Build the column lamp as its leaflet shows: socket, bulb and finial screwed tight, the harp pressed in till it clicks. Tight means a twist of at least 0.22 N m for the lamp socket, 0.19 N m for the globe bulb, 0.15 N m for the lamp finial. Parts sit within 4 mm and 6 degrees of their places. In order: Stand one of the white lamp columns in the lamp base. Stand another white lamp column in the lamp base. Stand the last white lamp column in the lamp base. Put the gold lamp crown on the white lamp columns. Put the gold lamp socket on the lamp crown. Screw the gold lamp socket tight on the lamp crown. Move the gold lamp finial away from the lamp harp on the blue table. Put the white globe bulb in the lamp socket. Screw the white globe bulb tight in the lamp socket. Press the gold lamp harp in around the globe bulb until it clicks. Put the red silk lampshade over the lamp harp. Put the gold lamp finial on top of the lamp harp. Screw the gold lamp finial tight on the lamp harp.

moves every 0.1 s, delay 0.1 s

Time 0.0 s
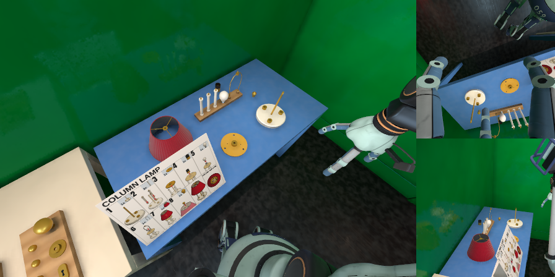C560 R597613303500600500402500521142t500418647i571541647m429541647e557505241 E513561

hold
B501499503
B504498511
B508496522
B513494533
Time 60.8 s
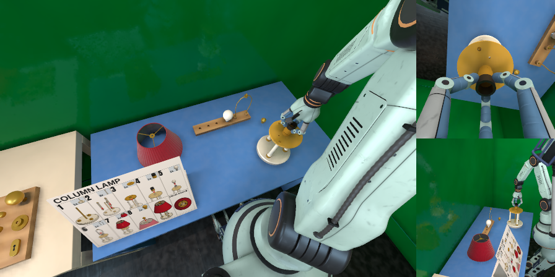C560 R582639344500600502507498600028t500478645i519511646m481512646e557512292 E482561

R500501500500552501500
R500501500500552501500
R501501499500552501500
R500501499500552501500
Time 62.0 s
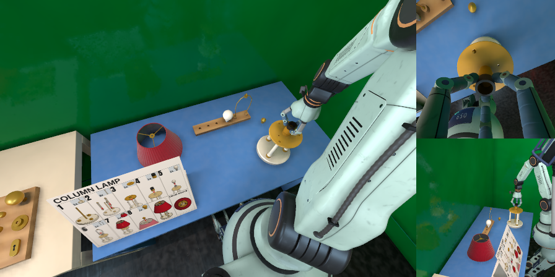C560 R582639345500600501567501426028t500477646i519511646m481511646e557512292 E482561

R500500500500552501500
R500500500500551501500
R500501500500551500500
R500501500500547500500
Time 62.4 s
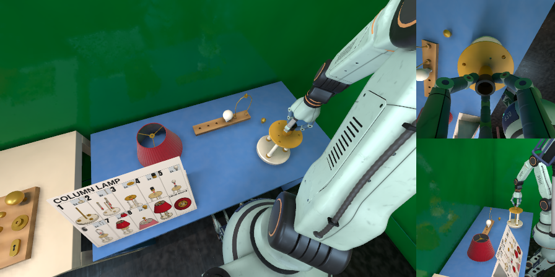C560 R582640344500600501496501400028t500477646i518511646m481511646e557512292 E482561

R500501500500528500500
R500501500500510500500
hold
hold
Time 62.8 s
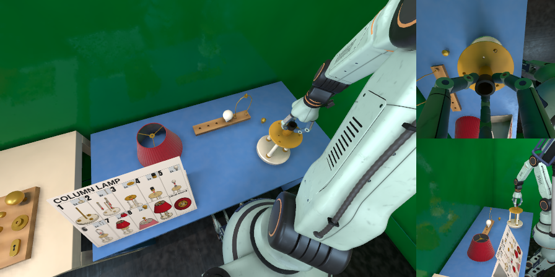C560 R582640344500600501471501404028t500477646i518511646m481511646e557512292 E482561

R500500500t500509496i492496497m509491495
R500499500499499500500t500503499i498499499m503497499
R500498500t500499500i501501500m499501500
R499498501499495500500t500497500i503502500m497502500
R499498500499476500500t500496500i503502500
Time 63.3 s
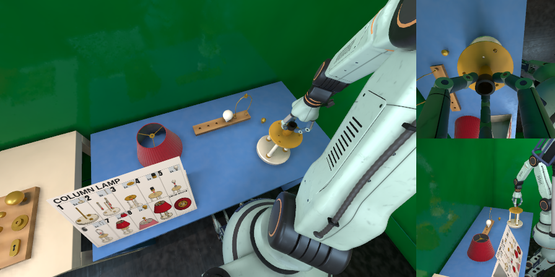C560 R582639344500600500474500403033t500475646i521512646m479512646e557512292 E482561

R500499500500455501500m498501500
R500500500500446501500t500499500i502501500m498501500
R500500500500445500500i502501500m498501500
R500500500500445500500
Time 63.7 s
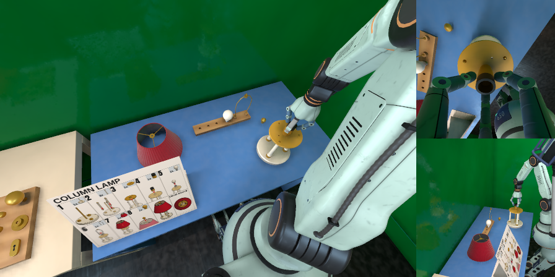C560 R582639344500600499546500411039t500472646i523514646m476513646e557512292 E482561

R500500500500445500500t500499500i502501500m499501500
R501500500500444500500
R501500500500445501500
R500500500500444501500
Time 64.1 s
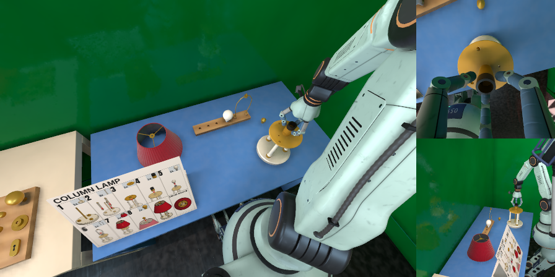C560 R582639344500600499597500475041t500472646i525515646m475514646e557512292 E482561

R500500500500445501500
R500500500500444500500
R500500500501444500500
R500500500500444501500
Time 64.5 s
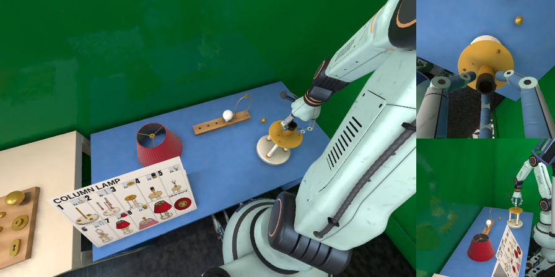C560 R582639344500600500584500554041t500471646i525515646m475514646e557512292 E482561

R500500500500444501500
R500501500500444500500
R500500500500444500500
R500500500500445500500
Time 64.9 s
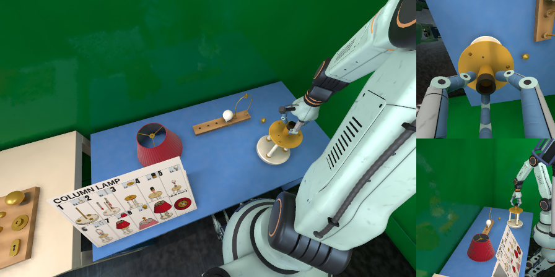C560 R582639344500600500516501599041t500471646i525515646m475514646e557512292 E482561

R500500500500445500500
R500500500500444500500
R500500500500444501500
R500500500500444501500
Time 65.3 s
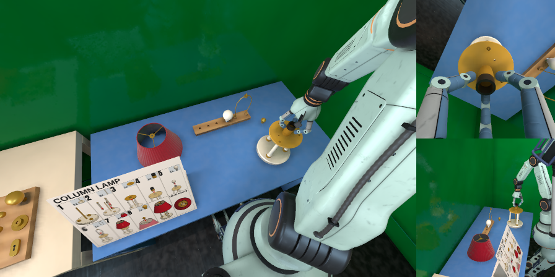C560 R582639344499600500438500579041t500471646i525515646m475514646e557512292 E482561

R500500500500444500500
R500500500500444500500
R500500500500444500500
R500500500500445500500
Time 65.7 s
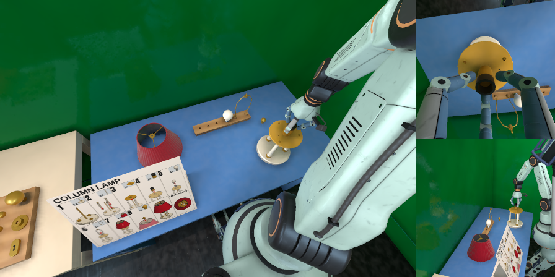C560 R582639344500600499400500506041t500471646i525515646m475514646e557512293 E482561

R500500500500444500500
R500500500500444501500
R500500500501448501500
R500500500501468500500
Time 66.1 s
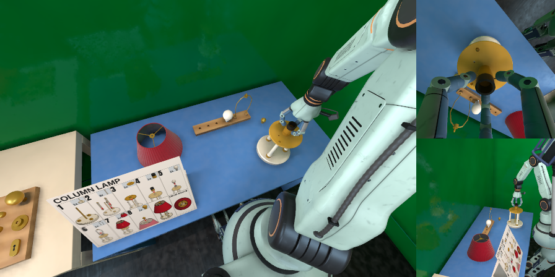C560 R582639344499600500427499432041t500471646i525515646m475514646e557512292 E482561

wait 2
R500500500500500500500
hold
Rt500504500i496498500m504498500
hold
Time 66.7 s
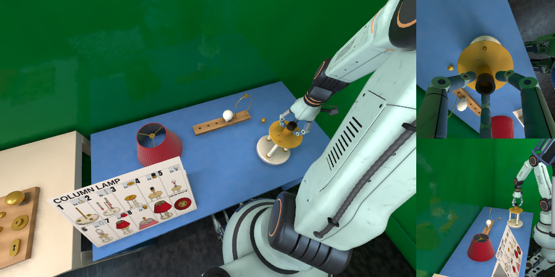C560 R582639344500600500434500425040t500472646i524514646m476514646e557512292 E482561

Ri496498500m504498500
R500500500500501500500t500504500i496498500m504497500
R500500500500505500500i496498500m504497500
R500500500500522500500t500499500i500499500m501499500
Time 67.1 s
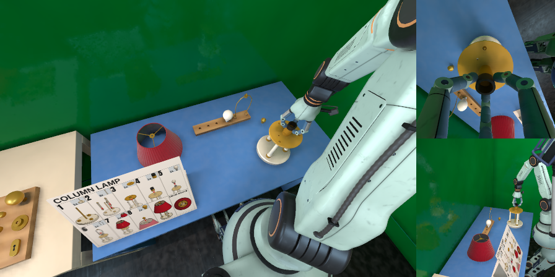C560 R582639344500600500432500427031t500476646i520512647m480512647e557512292 E482561

R500501500500541500500t500504498i494496497m506496497
R500501500499550500500t500509496i488493494m512492494
R500501500499551500500t500513495i484492492m515490491
R500501500500552500500
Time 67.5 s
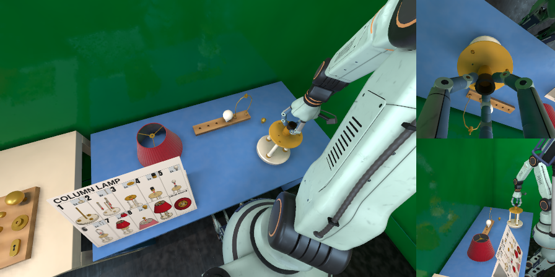C560 R582639344499600499401499486029t500477646i519510646m482512646e557513293 E482561

R500501500500552499500m514489492
R500501500500552500500i486494493
R500501500500552500500
R500501499500552500500i486494494m513489493
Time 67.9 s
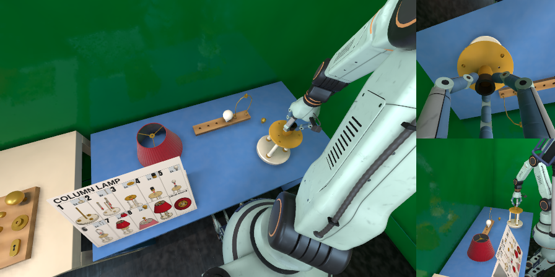C560 R582639345500600500420500560028t500477646i519510645m482512646e557513293 E482561

R500501499500551500500
R500501499499552500500
R500501499499551500500m513488492
R500501499500552500500
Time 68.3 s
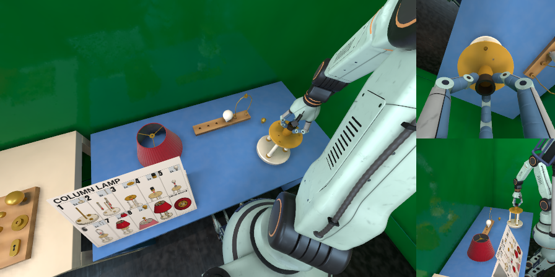C560 R582639344500600499484501599028t500477646i518511645m481512646e557513293 E482561

R500501499500552500500
R500501499500552500500
R500501499500552500500
R500501499500552500500
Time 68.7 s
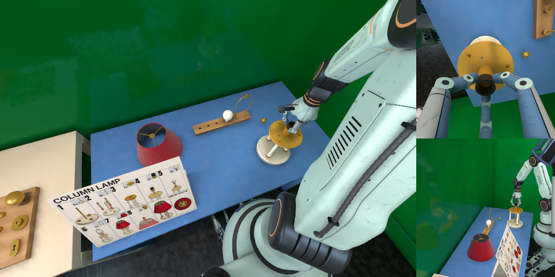C560 R582639345500600500557500582028t500477646i518511645m481512646e557513293 E482561

R500501499500552500500
R500501499500552500500m513487492
R500501499500552500500
R499501499499552500500
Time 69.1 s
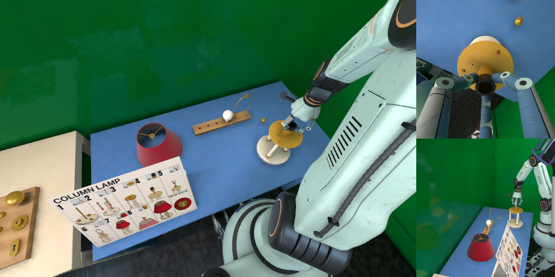C560 R582639345500600500598500519028t500477646i519511645m481512646e557513293 E482561

R499500499499553500500
R499501499500552500500
R499501499500552500500
R499501499500551500500
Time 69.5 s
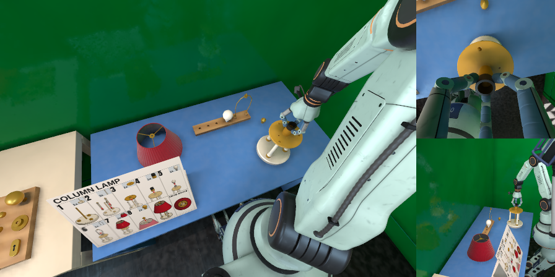C560 R582639345499600500583501444028t500477646i519511645m481512646e557513293 E482561

R499501499499552500500m512486492
R499501500499552500500
R499501500500553499500
R499501500500552499500
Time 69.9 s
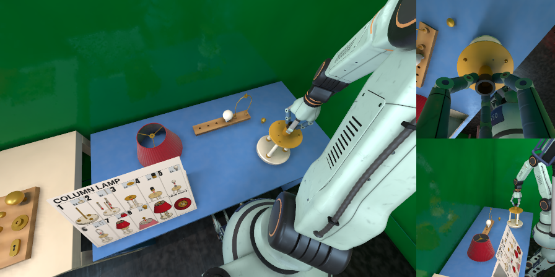C560 R582640344500600500519500402028t500477646i518511645m481511646e557513293 E482561

R499501500500548500500
R499501500499530500500
R499501500499510500500
hold
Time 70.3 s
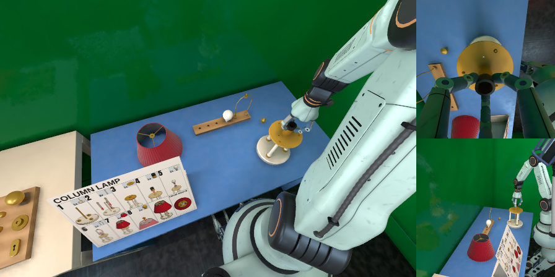C560 R582640344500600499474499404028t500477646i518511645m481511646e557513293 E482561

Ri486495494
Rt500509497i490496496m510491495
R499500500t500503499i496499499m503496499
Rt500499500i501500500m499500500
R499500500500499500500t500497500i503501500m497501500
R500499500500495500500t500497500i503502500m497502500
R500499500500476500500
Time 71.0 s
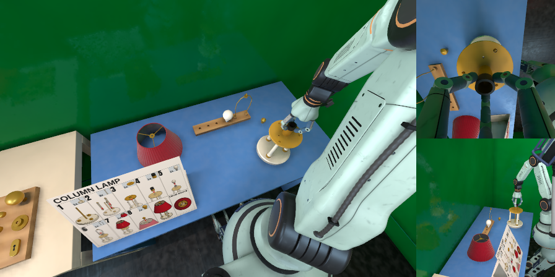C560 R582639344500600499475499403034t500474646i521512646m479512646e557513293 E482561

R500500501500455501500i502501500m498501500
R500500501500446501500t500499500i502501500m498501500
R500500500501444500500i502501500
R500500500501445500500t500499500
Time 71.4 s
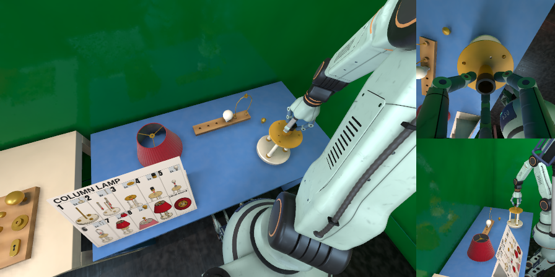C560 R582639344499600499539500408038t500472646i523513646m476514646e557512292 E482561

R500500500500445500500m499501500
R500500500500444500500i501501500
R500500500500445501500
R500500500500445501500
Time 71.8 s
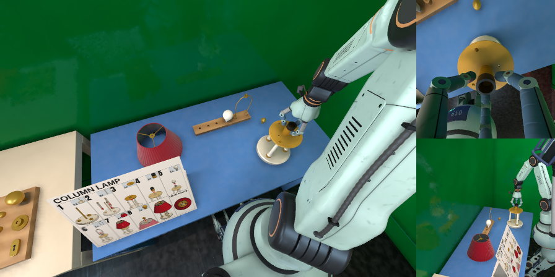C560 R582639344500600500594500467041t500472646i524514646m475514646e557512293 E482561

R500500500500445500500
R500500500500444500500
R500500500500445500500
R501500500500445501500
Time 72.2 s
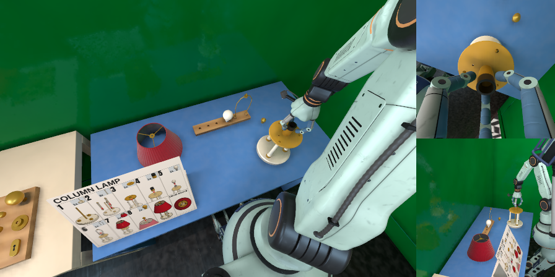C560 R582639344500600500588500548041t500472646i525515646m475515646e557512293 E482561

R500500500500445501500
R500500500500444500500
R500500500500444500500
R500500500500445500500
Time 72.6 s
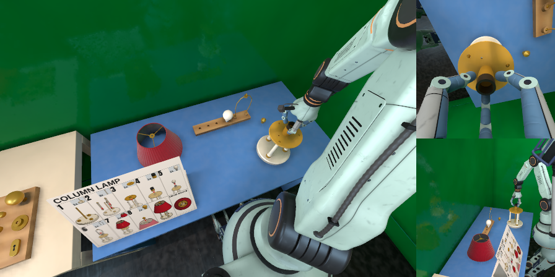C560 R582639344500600500524500597041t500472646i525515646m475515646e557513293 E482561

R500500500500445500500
R500500500500444500500
R500500500500445501500
R500500500500445501500
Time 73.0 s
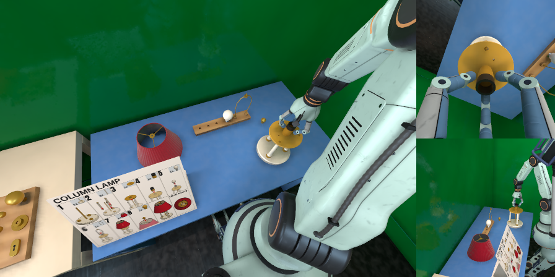C560 R582639344500600500444500583041t500472646i525515646m475515646e557513293 E482561

R500500500500445500500
R500500500500444500500
R500500500500445500500
R500500500501445500500
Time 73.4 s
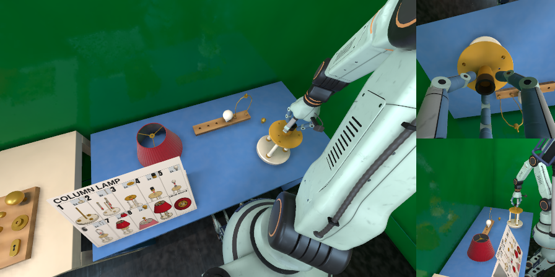C560 R582639344499600499401500514041t500472646i525515646m475515646e557513293 E482561

R500500500501445500500
R500500500500445500500
R500500500500448500500
R500500500500467500500
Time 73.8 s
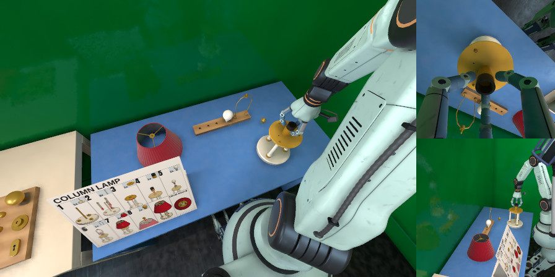C560 R582639344500600500422500438041t500472646i525515646m475515646e557512293 E482561

R500500500500488500500
hold
hold
Rt500504500i496498500m504498500
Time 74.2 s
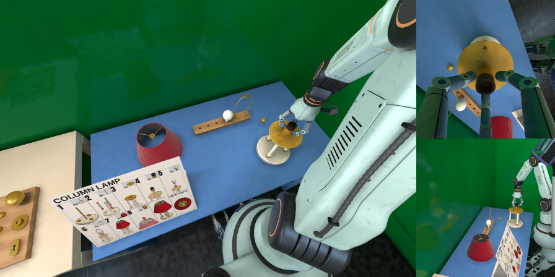C560 R582639345500600500436500423041t500472646i525515646m475515646e557512293 E482561

R500500499i492495500
Rt500504500i497498500m504498500
R500500500500501500500t500504500i497498500m504497500
R500500500500505500500t500499500i501500500m504497500
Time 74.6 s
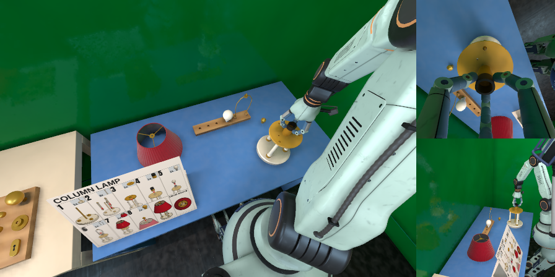C560 R582639344500600500435500424032t500475647i521512646m479512646e557512292 E482561

R500501500500522500500t500502499i496498499m503498499
R500501499500541500500t500507497i490494496m508495496
R501501500500550500500t500513495i485492493m513492493
R501501500500552500500t500513495i485492493m514490492
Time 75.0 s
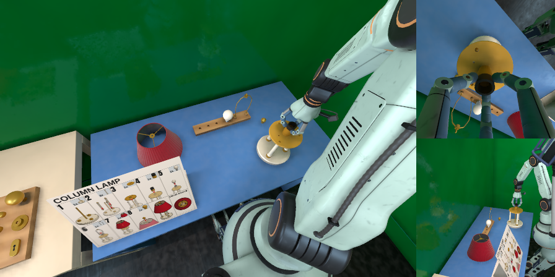C560 R582639344500600500406500465029t500477646i518510646m482513646e557513293 E482561

R500501500499553500500i486492493m513489492
R500501500499552500500m513488492
R501501500500552500500
R501500499500551500500
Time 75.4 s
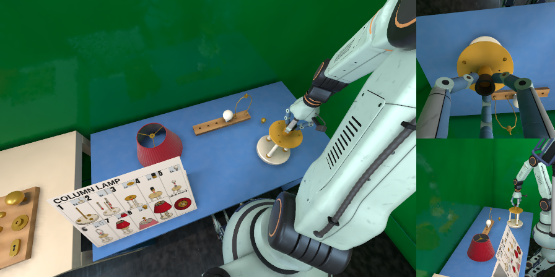C560 R582640344499600500409500541028t500477646i518510646m482513646e557513293 E482561

R501501499500552500500
R501501499500552500500
R500501499500552500500
R501501499499552500500m512487492
